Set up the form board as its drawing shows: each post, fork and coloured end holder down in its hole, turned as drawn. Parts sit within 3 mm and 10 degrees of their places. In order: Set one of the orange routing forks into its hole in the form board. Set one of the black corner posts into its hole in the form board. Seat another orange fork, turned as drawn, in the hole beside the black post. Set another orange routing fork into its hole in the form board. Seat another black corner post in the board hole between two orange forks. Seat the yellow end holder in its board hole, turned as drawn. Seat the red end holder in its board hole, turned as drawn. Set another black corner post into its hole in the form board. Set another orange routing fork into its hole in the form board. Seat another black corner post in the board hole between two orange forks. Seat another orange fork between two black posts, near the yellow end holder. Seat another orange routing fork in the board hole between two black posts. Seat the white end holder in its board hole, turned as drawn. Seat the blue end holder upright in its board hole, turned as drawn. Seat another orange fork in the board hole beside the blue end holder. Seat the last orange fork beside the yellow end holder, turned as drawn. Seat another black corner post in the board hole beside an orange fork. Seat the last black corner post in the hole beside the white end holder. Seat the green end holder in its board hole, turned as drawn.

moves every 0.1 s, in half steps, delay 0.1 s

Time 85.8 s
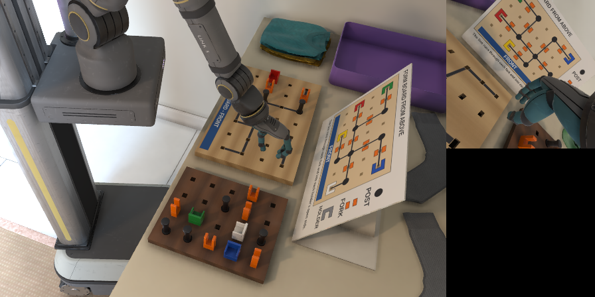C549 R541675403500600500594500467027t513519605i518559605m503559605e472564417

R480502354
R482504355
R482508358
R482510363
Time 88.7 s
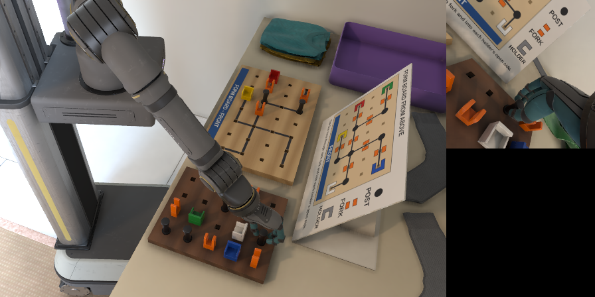C549 R534686355500600500594500466017t513525605i517554605m503555605e459587387

R501504499t500505500i500494500m500496500
Rt500505500i500494500m500496501
Rt500500499i500500499m500496500
Rt500500499i500500499m500495500
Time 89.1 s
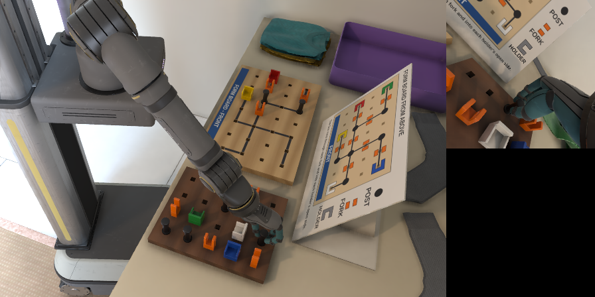C549 R534686355500600500594500465009t513529605i518550606m503551605e459587387

R501500499m500494500
R501480496m500495500
R501452499t500504499i500498499m500500499
R506420508t501509497i500495498m500500498
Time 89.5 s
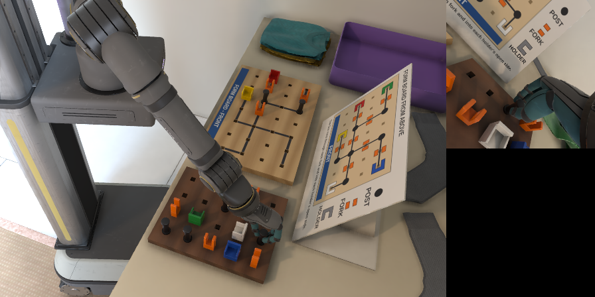C549 R534686355500600500594500466008t513527605i518550605m503546606e459586387

R510404528
R522418564t500506498i500497499
R534446599t500505499
R543476624m500498499
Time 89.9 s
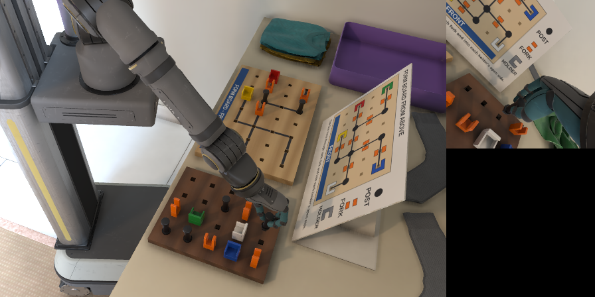C549 R535672359500600500594500465006t513530604i518550605m503547605e458576393

R548492634i499496499
R546500635
R545502637
R545502637
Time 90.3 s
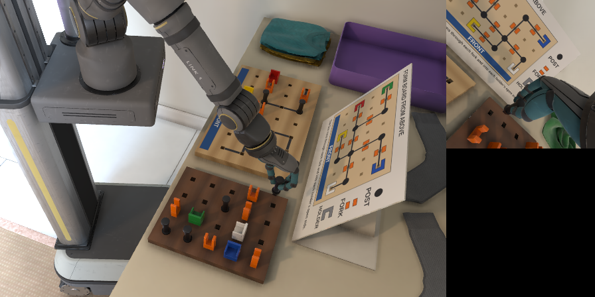C549 R542668380500600500594500465007t513529604i518550605m503547605e467567407

R546500638
R548502637
R546502635
R545502637
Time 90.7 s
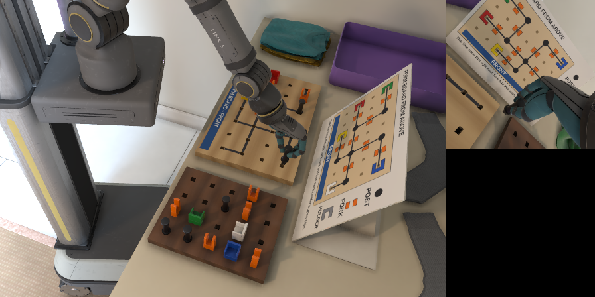C549 R550668403500600500594500465007t513529604i517550605m503547605e476563425

R545506637
R542524629500498500500
R537544613
R526560575
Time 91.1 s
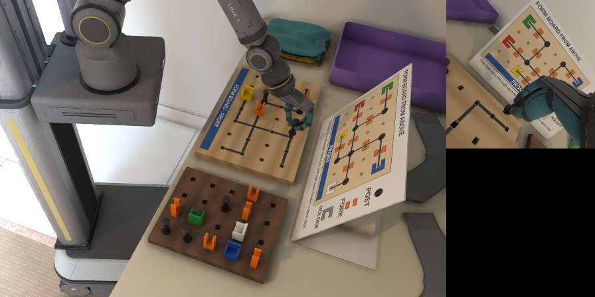C549 R558669426500600500594500465007t513529604i517550605m503547605e482564445

R513564539
R503556511
R500542500
R500526497
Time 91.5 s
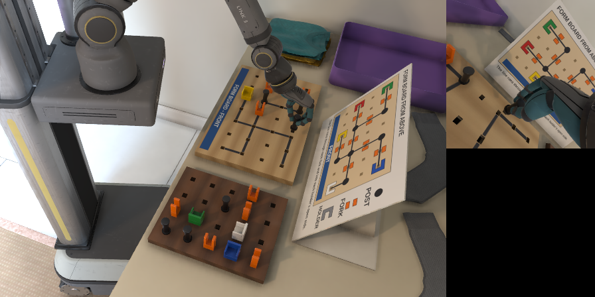C549 R561678435500600500594500466007t513529604i517550605m503547605e488570453

hold
hold
hold
hold
hold
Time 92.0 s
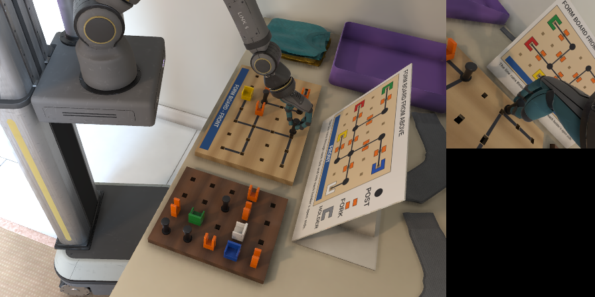C549 R561681436500600500594500466007t513529604i517550605m503547605e490572452

hold
R498504496
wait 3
R498504496
R496510496503496497500
R497512497505492494500
R498516496505492494500e504500463
R501514496504494496500e506504479
